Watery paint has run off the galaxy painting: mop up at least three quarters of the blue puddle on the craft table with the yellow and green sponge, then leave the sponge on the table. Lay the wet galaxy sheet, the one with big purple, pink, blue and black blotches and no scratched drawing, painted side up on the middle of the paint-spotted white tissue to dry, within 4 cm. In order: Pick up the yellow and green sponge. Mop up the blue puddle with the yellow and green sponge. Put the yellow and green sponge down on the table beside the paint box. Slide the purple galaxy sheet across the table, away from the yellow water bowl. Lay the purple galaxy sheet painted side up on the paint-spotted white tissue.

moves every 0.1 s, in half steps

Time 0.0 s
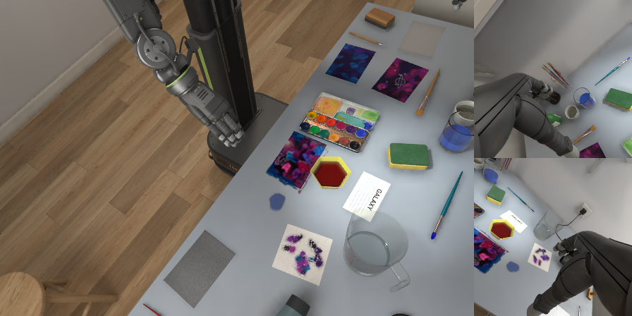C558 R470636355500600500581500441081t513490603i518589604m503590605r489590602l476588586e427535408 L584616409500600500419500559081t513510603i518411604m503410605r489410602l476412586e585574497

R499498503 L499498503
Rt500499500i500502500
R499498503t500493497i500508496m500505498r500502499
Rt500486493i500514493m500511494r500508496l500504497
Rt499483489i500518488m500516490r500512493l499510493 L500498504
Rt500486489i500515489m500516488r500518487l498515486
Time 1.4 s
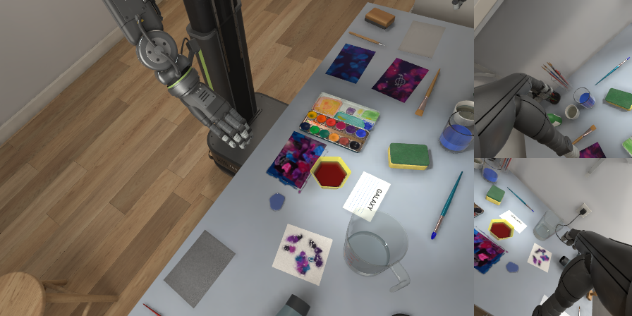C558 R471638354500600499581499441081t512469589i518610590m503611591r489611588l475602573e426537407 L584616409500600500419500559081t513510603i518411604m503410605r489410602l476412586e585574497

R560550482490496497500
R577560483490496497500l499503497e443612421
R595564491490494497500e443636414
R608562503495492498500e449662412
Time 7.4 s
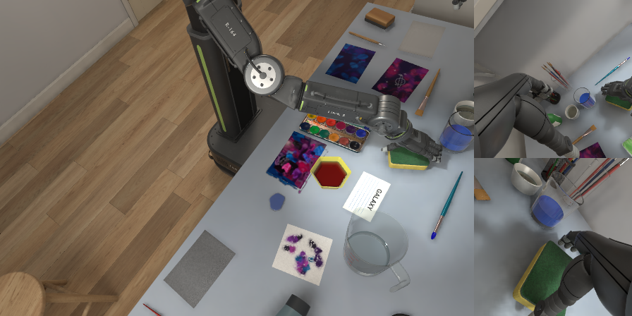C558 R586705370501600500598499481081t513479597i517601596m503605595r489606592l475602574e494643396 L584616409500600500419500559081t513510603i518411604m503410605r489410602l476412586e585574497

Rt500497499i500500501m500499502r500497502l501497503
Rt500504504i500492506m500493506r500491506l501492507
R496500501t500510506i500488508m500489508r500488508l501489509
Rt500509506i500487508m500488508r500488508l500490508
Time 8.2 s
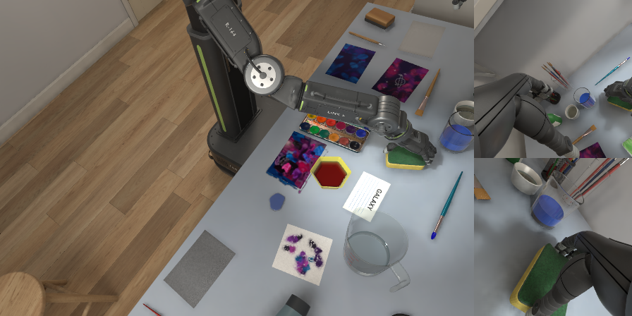C558 R586706370501600500598499481081t513485602i517585605m503585605r489585602l477584588e494643396 L584616409500600500419500559081t513510603i518411604m503410605r489410602l476412586e585574497

Rt500510503i500496500m500496500l500499501
Rt500507502
Rt500502500i500496500
Rt499510503i500495501m500494501r500493500l500495502
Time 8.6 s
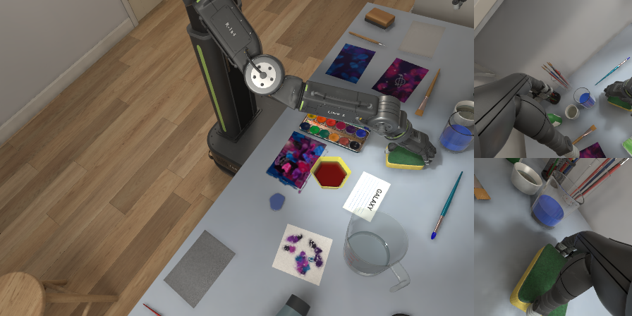C558 R586706370501600500598499481081t513489603i517583605m503583605r489584602l477583589e494643396 L584616409500600500419500559081t513510603i518411604m503410605r489410602l476412586e585574497

R496494501t500519504i500490501m500492500r500491500l500494503
R496472501500504500500t500525504i500487501m500491500
R494444502500508500500
R484410497500514500500m500495500r500495500l500498501e462486461
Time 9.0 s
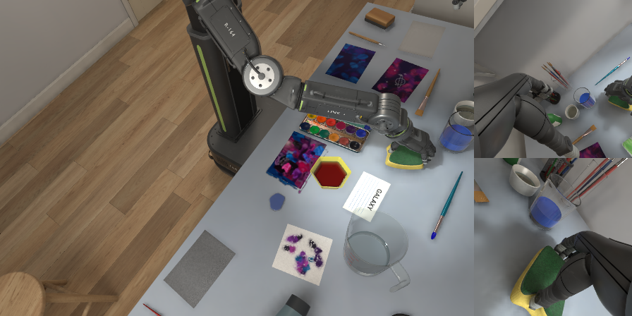C558 R586703370500600500598500480063t514501606i517576606m503577605r489577602l477576591e493643395 L584616409500600500419500559081t513510603i518411604m503410605r489410602l476412586e585574497

R465390492500518500500t499509500i500496500r500495500l500498500
R427406482500522500500t499503500i500498500m500498500
R392436472500522500500t499500499i500499500
R365468462501522502500t499500499i500499500r500496500l500499500
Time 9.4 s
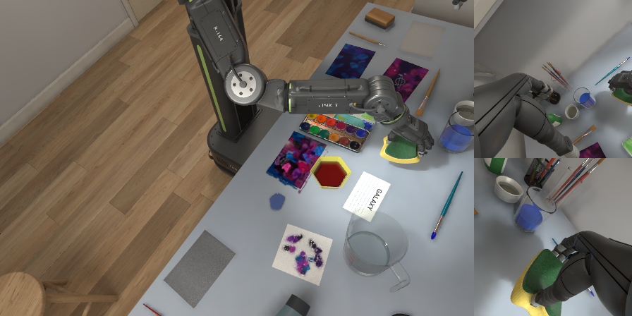C558 R578689367501600500595499470062t513501606i517576605m503575605r489574602l477574592e481642387 L585616409500600500419500559081t513510603i518411604m503410605r489410602l476412586e585574497

R353484458501520502500t499500500i500499500m500499500
R348494458501520502500t500502500i500499500
R346498458501520502500t500503500l500499500
R346498458501520502500t500504500i500499500
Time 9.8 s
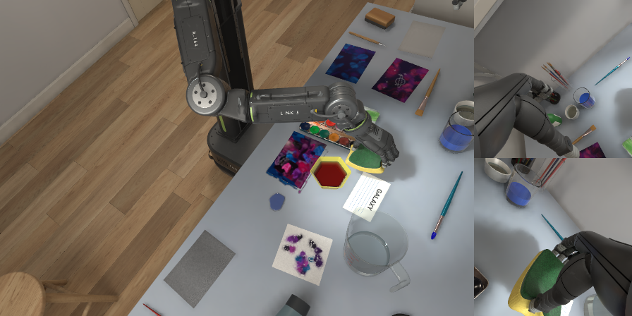C558 R555687360501600500591499459068t513495604i517577605m503575605r489573602l477573592e459641382 L584616409500600500419500559081t513510603i518411604m503410605r489410602l476412586e585574497

R346498457501520502500t500504501
R346498457501522502500
R346498457501522502500
R347498456501520502500t499505501
